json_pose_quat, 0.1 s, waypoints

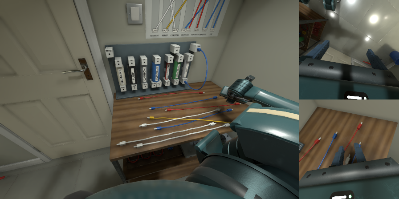R 223 -698 106, 18 -72 -67, -97 -24 -1, 30. L 301 379 210, 0 -1 -100, 1 100 -1, 110. Base. Head -34 38. Camera 101 -48 459, 65 -44 -61, -56 -83 0
{"right": {"position": [0.223, -0.698, 0.106], "rotation": [0.249, 0.717, -0.565, 0.324], "gripper": 0.030}, "left": {"position": [0.301, 0.379, 0.210], "rotation": [0.001, 0.004, 1.000, -0.003], "gripper": 0.110}, "base": [0.000, 0.000, 0.000], "head": [-0.591, 0.662]}

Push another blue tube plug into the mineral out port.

{"right": {"position": [0.214, -0.706, 0.086], "rotation": [0.259, 0.694, -0.594, 0.313]}, "left": {"rotation": [0.000, -0.001, 1.000, -0.001]}, "head": [-0.579, 0.657]}
